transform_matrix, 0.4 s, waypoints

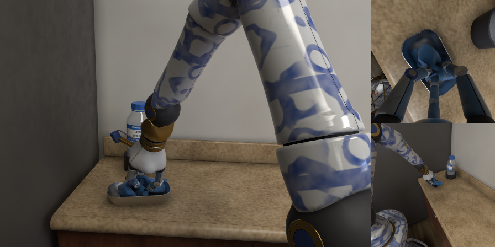R 580 -95 895, 47 -9 -88, -3 -100 8, 3, tips 0 -3 146, 11 7 146, -9 9 146. Camera -53 336 1250, 71 -66 -24, -67 -74 3
matrix: 0.882 -0.035 0.469 0.580 0.009 -0.996 -0.091 -0.095 0.471 0.085 -0.878 0.895; gripper: 0.003; thumb: 0.000 -0.003 0.146; index: 0.011 0.007 0.146; middle: -0.009 0.009 0.146

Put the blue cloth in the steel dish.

matrix: 0.882 -0.035 0.471 0.580 0.009 -0.996 -0.091 -0.095 0.472 0.085 -0.877 0.892; gripper: 0.044; thumb: 0.000 0.029 0.120; index: -0.026 -0.015 0.111; middle: 0.027 -0.016 0.111
